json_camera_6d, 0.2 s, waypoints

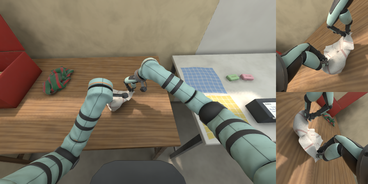R -42 -12 623, 0 61 79, -92 -31 23, 0, tips 12 30 105, 18 39 105, 4 39 105. L -137 32 557, 0 62 79, 30 75 -59, 0, tips 14 -29 104, 18 -40 105, 4 -36 104. Base. Head 0 46. Camera 1375, 0 -61 -79
{"right": {"position": [-0.042, -0.012, 0.623], "rotation": [-0.388, 0.730, -0.562, -0.922, -0.310, 0.234], "gripper": 0.000, "thumb": [0.012, 0.030, 0.105], "index": [0.018, 0.039, 0.105], "middle": [0.004, 0.039, 0.105]}, "left": {"position": [-0.137, 0.032, 0.557], "rotation": [0.954, -0.236, 0.182, 0.298, 0.752, -0.588], "gripper": 0.000, "thumb": [0.014, -0.029, 0.104], "index": [0.018, -0.040, 0.105], "middle": [0.004, -0.036, 0.104]}, "base": [0.000, 0.000, 0.000], "head": [0.000, 0.799]}

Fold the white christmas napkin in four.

{"right": {"position": [-0.023, -0.037, 0.612], "rotation": [-0.490, 0.690, -0.533, -0.872, -0.390, 0.296], "gripper": 0.000, "thumb": [0.016, 0.059, 0.091], "index": [0.015, 0.022, 0.095], "middle": [0.004, 0.031, 0.099]}, "left": {"position": [-0.136, 0.001, 0.550], "rotation": [0.953, -0.241, 0.186, 0.304, 0.755, -0.581], "gripper": 0.000, "thumb": [0.016, -0.055, 0.092], "index": [0.015, -0.021, 0.095], "middle": [0.004, -0.030, 0.100]}, "base": [0.000, 0.000, 0.000], "head": [0.001, 0.799]}
